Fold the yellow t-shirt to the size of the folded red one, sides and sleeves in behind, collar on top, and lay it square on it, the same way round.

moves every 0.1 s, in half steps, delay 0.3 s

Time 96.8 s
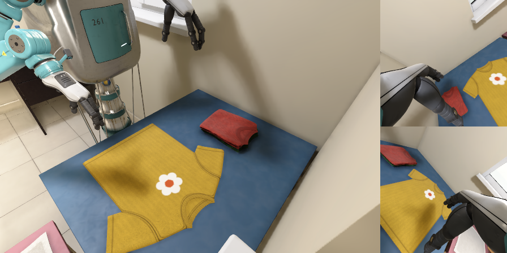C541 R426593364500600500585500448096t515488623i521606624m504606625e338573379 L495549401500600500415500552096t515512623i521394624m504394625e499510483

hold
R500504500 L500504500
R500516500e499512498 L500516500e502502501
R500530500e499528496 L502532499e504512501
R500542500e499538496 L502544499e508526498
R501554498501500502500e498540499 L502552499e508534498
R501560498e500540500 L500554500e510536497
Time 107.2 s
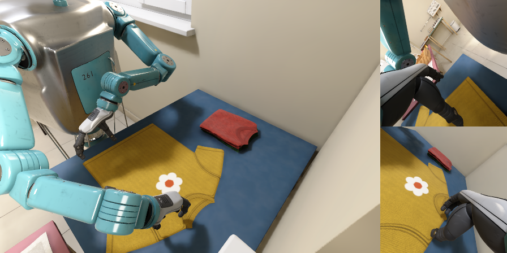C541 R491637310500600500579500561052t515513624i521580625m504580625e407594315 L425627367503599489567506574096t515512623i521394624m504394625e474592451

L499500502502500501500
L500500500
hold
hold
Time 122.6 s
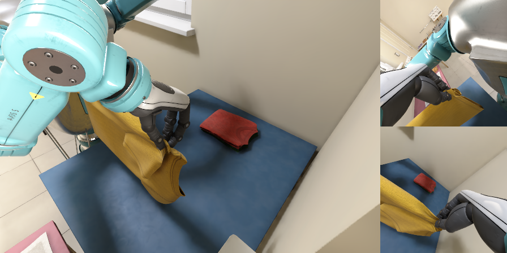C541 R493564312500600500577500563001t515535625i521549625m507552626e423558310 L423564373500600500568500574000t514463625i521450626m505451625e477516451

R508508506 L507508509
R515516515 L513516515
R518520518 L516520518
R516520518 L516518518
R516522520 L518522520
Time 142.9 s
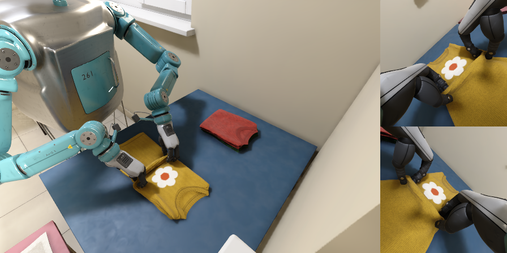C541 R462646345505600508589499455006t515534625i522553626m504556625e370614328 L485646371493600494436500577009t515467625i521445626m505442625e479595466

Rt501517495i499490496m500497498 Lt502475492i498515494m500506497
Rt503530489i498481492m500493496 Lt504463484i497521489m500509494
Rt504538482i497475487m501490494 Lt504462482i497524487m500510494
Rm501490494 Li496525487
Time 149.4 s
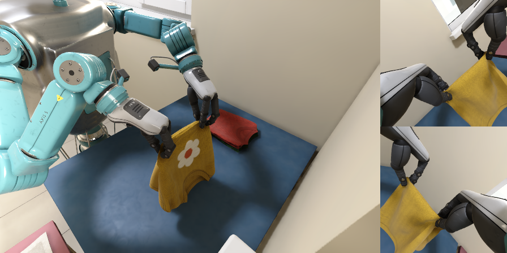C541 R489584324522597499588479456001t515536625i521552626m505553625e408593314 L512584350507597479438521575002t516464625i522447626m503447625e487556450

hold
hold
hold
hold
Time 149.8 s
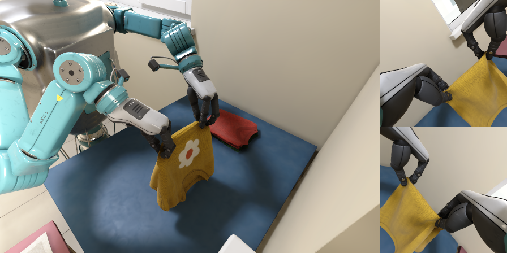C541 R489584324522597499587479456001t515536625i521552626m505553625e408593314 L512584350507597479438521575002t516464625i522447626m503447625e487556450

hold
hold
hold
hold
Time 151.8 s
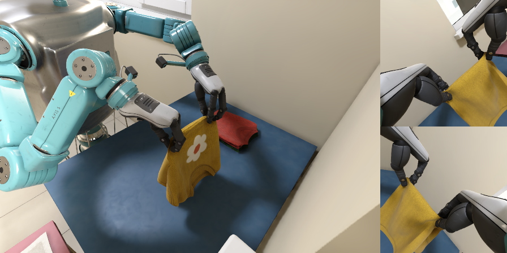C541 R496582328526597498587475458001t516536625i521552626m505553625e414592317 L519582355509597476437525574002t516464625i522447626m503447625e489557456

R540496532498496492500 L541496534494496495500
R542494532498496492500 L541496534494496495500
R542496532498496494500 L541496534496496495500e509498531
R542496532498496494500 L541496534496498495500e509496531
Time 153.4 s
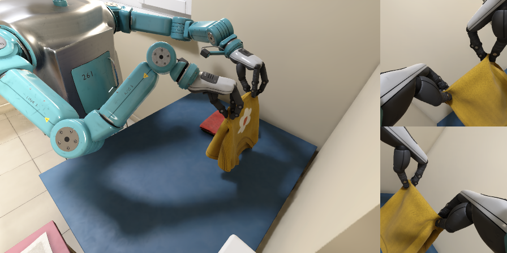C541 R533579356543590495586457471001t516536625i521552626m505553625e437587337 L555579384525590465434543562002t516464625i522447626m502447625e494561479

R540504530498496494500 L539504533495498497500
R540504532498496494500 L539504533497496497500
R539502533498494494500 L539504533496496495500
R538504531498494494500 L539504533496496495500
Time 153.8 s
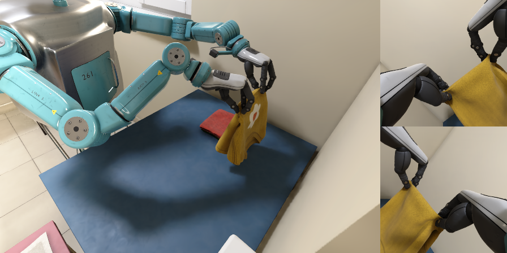C541 R541580362546588495585454474001t516536625i521552626m505553625e440584340 L562580390528588462435546560002t515464625i522447626m502447625e494562482

R540504530498496494500 L539504535497496497500
R540502532498496494500 L541502534497496497500
R540502532498496494500i497473486 L541502534496496495500
R538504531498496494500e516476527 L538504531496496495500
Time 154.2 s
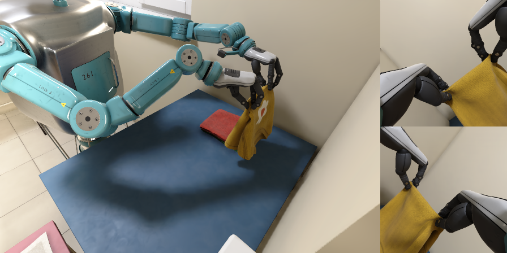C541 R549581369550587496584451478001t516536625i521552626m505553625e444581346 L571581397532587461434550557002t515464625i522447626m502447625e494563484

R530506525498498494500e513476517 L530506525497498497500
R521506517e510482512 L522508519497500497500
R518508513501500496500e508486514 L519508515497500497500
R519506515e506486515 L519508515
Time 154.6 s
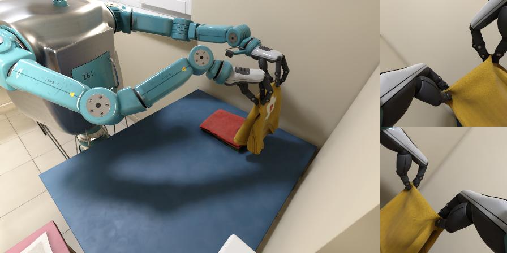C541 R558582376553585496583447481001t516536625i521552626m505553625e448577353 L579581404535585460434553554002t515464625i522447626m502447625e494563484

R517506516499500496500e507486517 L518506513499500496500
R517508514e507486517 L516508512
R510504507 L510504507498500499500
hold
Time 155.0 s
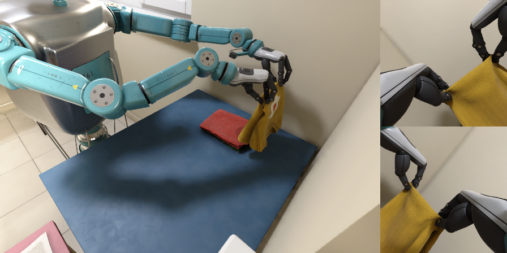C541 R562583379555583496581445481001t516536625i521552626m505553625e450573357 L583583407537583459436555553002t515464625i522447626m502447625e494564484

hold
hold
hold
hold
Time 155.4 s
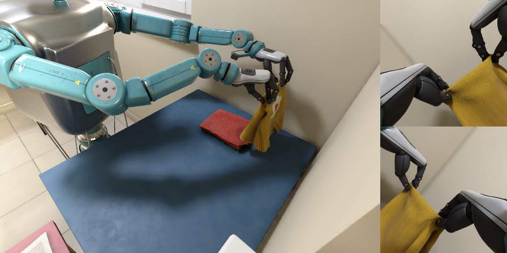C541 R564584380556583495581444481001t516536625i521552626m505553625e451571359 L585584408537582458436556553002t515464625i522447626m502447625e494565482

hold
L500498500
hold
hold
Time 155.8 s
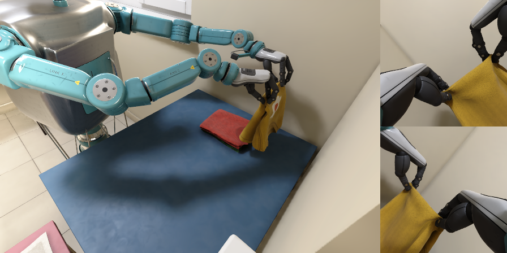C541 R564584380556583495581444481001t516536625i521552626m505553625e451571359 L585584408537582458436556553002t515464625i522447626m502447625e494565482

hold
R500500500
hold
hold
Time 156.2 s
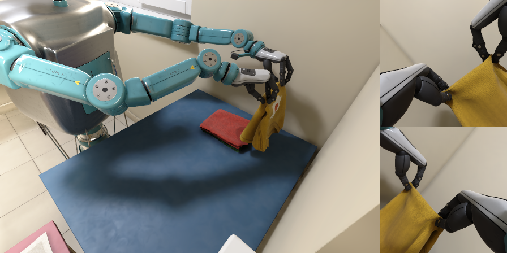C541 R564584380556583495581444481001t516536625i521552626m505553625e451571359 L585584408537583458436556553002t515464625i522447626m502447625e494564482

hold
hold
hold
hold
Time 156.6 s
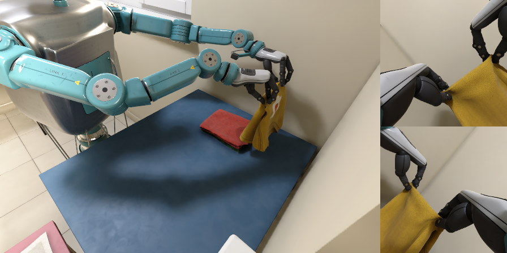C541 R564584380556583495581444481001t516536625i521552626m505553625e451571359 L585584408537582458436556553002t515464625i522447626m502447625e494564482

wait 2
Le498512492
Le498520486
Le498520486
Le496520487
Le496520485
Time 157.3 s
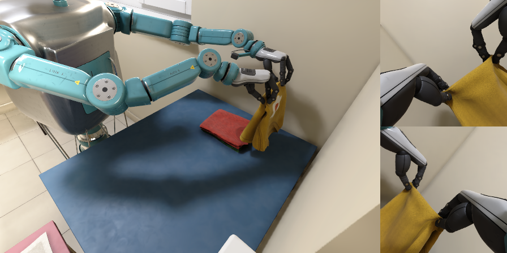C541 R564584380556583495581444481001t516536625i521552626m505553625e451571359 L585583408537582458436556553002t515464625i522447626m502447625e494565482

hold
hold
hold
hold
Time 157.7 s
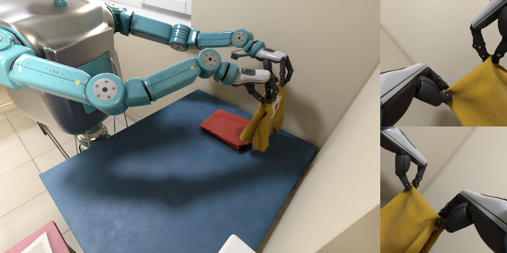C541 R564584380556583495581444481001t516536625i521552626m505553625e451571359 L585584408537583458436556553002t515464625i522447626m502447625e492570479

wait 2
R498512501 L498512501
R495526504e497506488 L497526503
R495534504e496502485 L495534506
R495532504e496502487 L495532504
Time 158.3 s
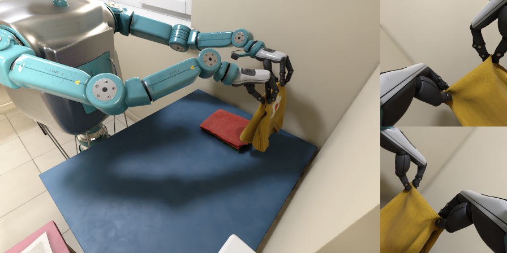C541 R564584380556583495581444481001t516536625i521552626m505553625e451572359 L585584408537582458436556553002t515464625i522447626m502447625e492571479

R495530504e497502490 L495530504
R493530504e497502490 L493530506
R488520508e495508489 L488520510
R482510516499500498500e492514488 L481510514
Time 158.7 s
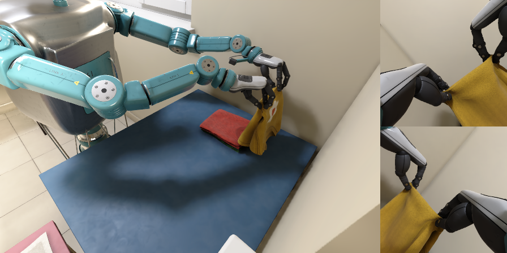C541 R563591381556583495581444481001t516536625i521552626m505553625e450572356 L584591409537582458436556553002t515464625i522447626m502447625e491575480

R478504519 L476506517
R476506517 L476504517498500499500
R476506517 L476504517
R476504517499500498500 L476506519
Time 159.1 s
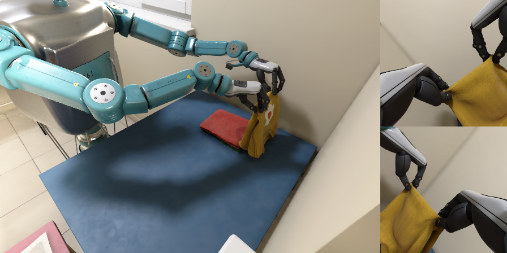C541 R561594383557582495580444481001t516536625i521552626m505553625e449574355 L582594411538582458436556553002t515464625i522447626m502447625e490578484

R474508520 L474508520
R471512523 L471512523
R471514523 L469514523
R469514523 L469514523
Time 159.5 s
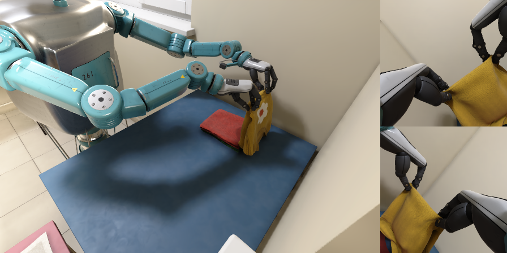C541 R555595387557582495580443481001t516536625i521552626m505553625e448577352 L577595415538582457436557552002t515464625i522447626m502447625e488583492

R469514523 L469514523
R471514523e492512494 L471514523
R483508513 L483508513
L495502504
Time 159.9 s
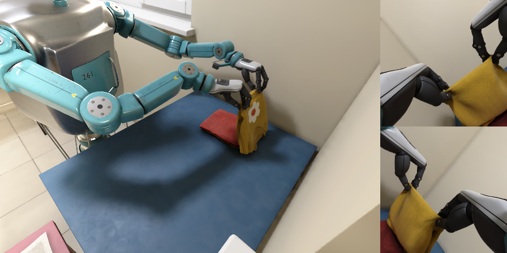C541 R548599392558582495580443481001t516536625i521552626m505553625e445583352 L569598421538582457436557552002t515464625i522447626m502447625e483589502

hold
R500500500
hold
hold
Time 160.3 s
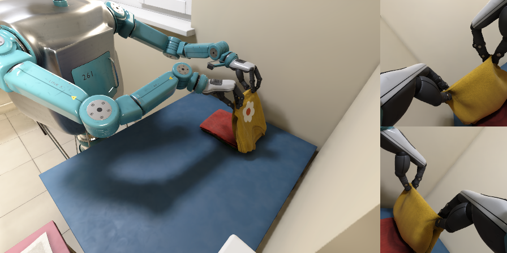C541 R545600395558582495580443481001t516536625i521552626m505553625e445583351 L566600423538582457436557552002t515464625i522447626m502447625e482590504

hold
R501500502
hold
hold
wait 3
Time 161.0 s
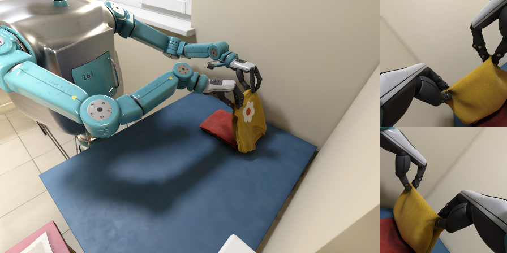C541 R545600395557582495580443481001t516536625i521552626m505553625e445583351 L566600423538582457436557552002t515464625i522447626m502447625e482590504

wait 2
R490508507 L490508507499500498500
R479516514 L480518516
R476520517499500498500 L476522519
R478520517 L478520517
R476522517 L478520517
R476520519499500498500 L476520517498500499500
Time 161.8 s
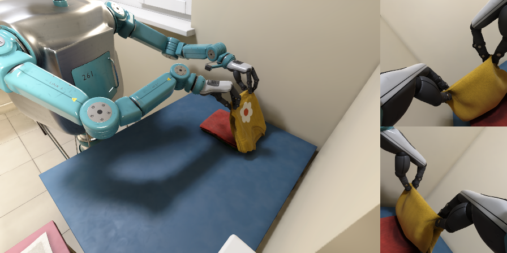C541 R542602397558582495580443481001t516536625i521552626m505553625e444585351 L564602425539581457437558552002t515464625i522447626m502447625e480592507

R476520519 L476520519
R478520517 L478522517
R480522516 L480522516
R481524514e492510502 L481524514
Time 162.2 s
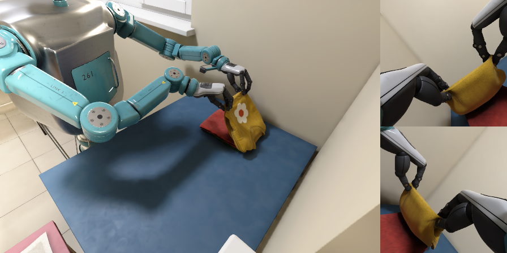C541 R537607401559581495579441481001t516536625i521552626m505553625e442589352 L559607429539581456437558551002t515464625i522447626m502447625e475595512

R481524514 L483524513
R483524513 L483524513
R483526513 L481526514
R483526513 L483526513
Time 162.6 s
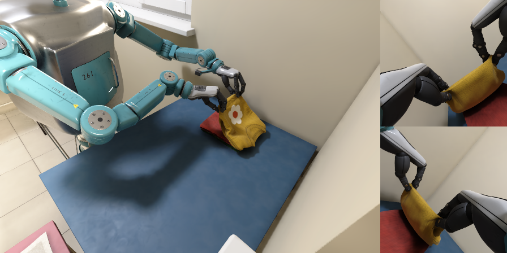C541 R533612404559581495579441481001t516536625i521552626m505553625e440592353 L554612432539581456437559551002t515464625i522447626m502447625e471597516

R481524514 L483524513
R483524513 L483524513
R485526513 L485526513
R486524510 L486526510
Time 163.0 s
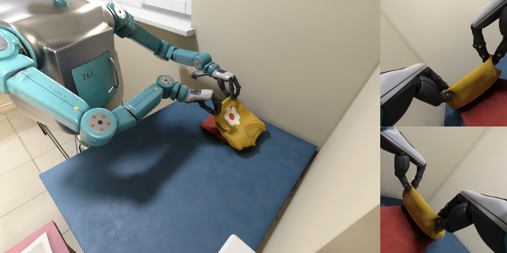C541 R529617407559581495579441481001t516536625i521552626m505553625e438596354 L551617435539581456437559551002t515464625i522447626m502447625e467599520

R488524510 L488526510
R488526510e495508504 L488524510
R488526510 L488524510
R488522508 L488522508
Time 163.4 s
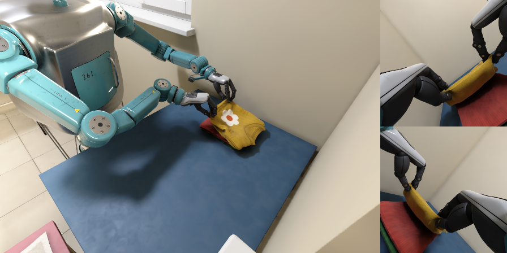C541 R526622409559581495579441481001t516536625i521552626m505553625e436599356 L547622437539581456437559551002t515464625i522447626m502447625e463600522

R491514507 L491514505
hold
R500500500
hold
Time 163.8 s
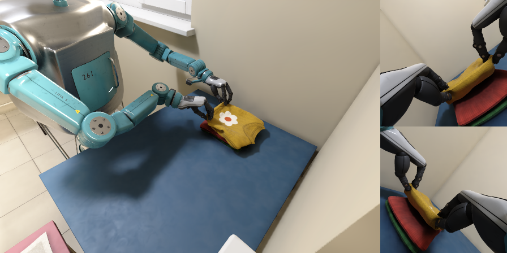C541 R524627411559581495579441481001t516536625i521552626m505553625e435601357 L545627439539581456437558551002t515464625i522447626m502447625e460602524

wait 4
R497506503 L497506503
R493512504 L493512506
R491514507 L492514509
R491514507 L491514507
R490514507 L491514507
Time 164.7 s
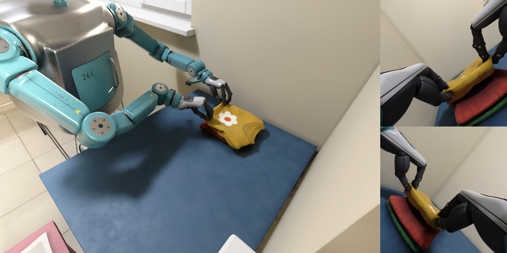C541 R523628412559581495579441481001t516536625i521552626m505553625e434602358 L544628440539581456437558551002t515464625i522447626m502447625e460602524

R490514507 L491514507
R493512506 L493512506
R495512504 L495512504
R495510504 L495510504
